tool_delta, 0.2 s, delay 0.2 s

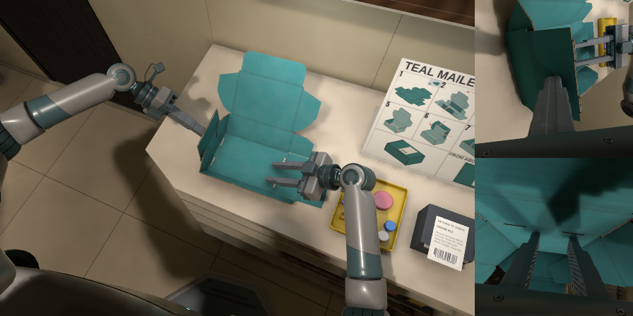R 31 915 402, -77 55 34, -40 0 -92, 40. L -173 815 496, 72 63 -30, 58 -78 -25, 0. Base. Camera 934, -8 89 44, 100 9 0

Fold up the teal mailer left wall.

R502502500500504501500 L500491450519501490500 B500500500
